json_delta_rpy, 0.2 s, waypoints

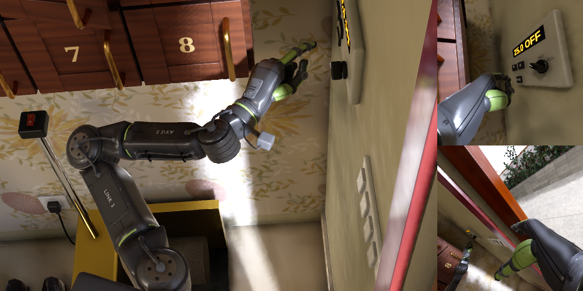R 314 -105 1443, -16 95 -27, 98 17 4, 96, tips 15 -12 123, 21 106 124, 4 106 125, -13 107 122, -28 104 102. L 340 565 1292, 78 39 -49, -13 -66 -74, 0, tips 33 -78 94, 29 -110 121, 5 -40 64, -10 -37 59, -22 -37 54. Camera 244 -309 2412, -6 55 -83, 99 -5 -10

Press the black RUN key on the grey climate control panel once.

{"right": {"position": {"x": -0.1, "y": -0.1, "z": 0.0}}, "left": {"position": {"x": 2.6, "y": 9.9, "z": -4.0}, "rotation": {"roll": 1.7, "pitch": 0.6, "yaw": 0.3}, "thumb": {"thumb_x": -0.1, "thumb_y": -0.7, "thumb_z": 0.4}, "index": {"index_x": 0.0, "index_y": 0.2, "index_z": 0.1}, "middle": {"middle_x": 0.0, "middle_y": -0.2, "middle_z": 0.3}, "ring": {"ring_x": -0.4, "ring_y": -0.3, "ring_z": 0.6}, "little": {"little_x": 0.1, "little_y": 0.0, "little_z": 0.6}}}
